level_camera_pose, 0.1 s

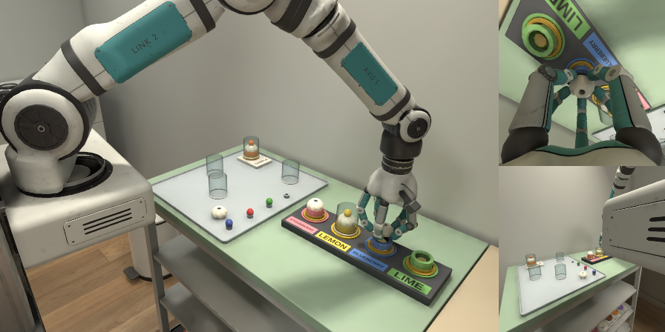R 302 501 686, 0 100 0, -61 0 79, 39, tips 0 -28 147, 26 -8 146, 16 22 147, -16 22 147, -26 -9 147. Base. Camera 581, 0 45 89, 100 0 0
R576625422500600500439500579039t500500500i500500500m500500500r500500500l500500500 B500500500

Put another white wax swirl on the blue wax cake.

R576627421500600500439500579024t500506497i493503497m494493497r506493497l508503497
